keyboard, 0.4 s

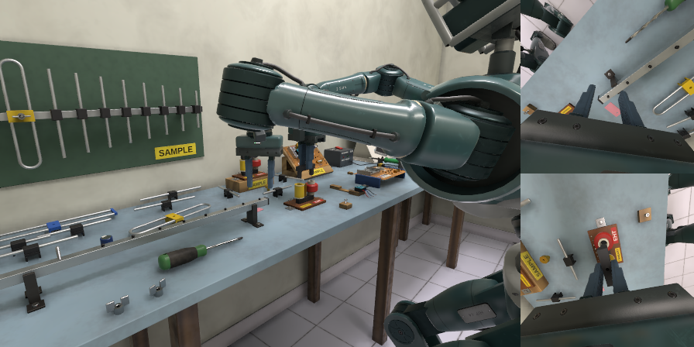R 137 194 900, 0 100 1, 65 0 -76, 16. L -5 204 736, -1 100 1, -98 -1 22, 43. Base. Camera 323, -1 24 97, 100 2 0

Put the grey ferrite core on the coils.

R> f4 x15
